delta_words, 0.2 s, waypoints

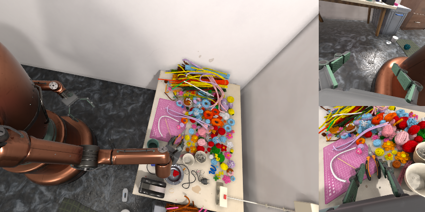R 173 1011 221, 41 66 63, 84 0 -55, 50. L -464 1113 433, 66 54 -52, -64 4 -77, 138. Camera 1437, 5 91 42, 100 -6 0

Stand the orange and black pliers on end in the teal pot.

R up 30 tipaway 0 close 9 L up 1 tipaway 0
